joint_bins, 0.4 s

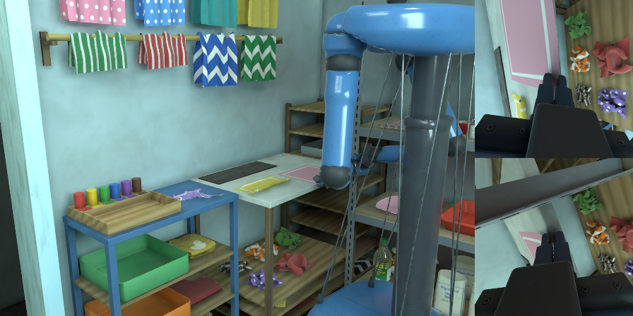R joints -5 -37 118 -32 -30 129, 373 -251 735, 80 -20 -57, -55 15 -82, 7. L joints -60 -23 111 -43 -48 -34, 351 -33 735, 76 -31 -57, -53 22 -82, 8. Torso joints 598. Base. Camera -828 1476 1323, 73 -64 -24, -66 -75 -1

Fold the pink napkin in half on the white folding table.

129 129 130 131 126 123 6 129 128 130 129 127 126 7 128 128 128 128
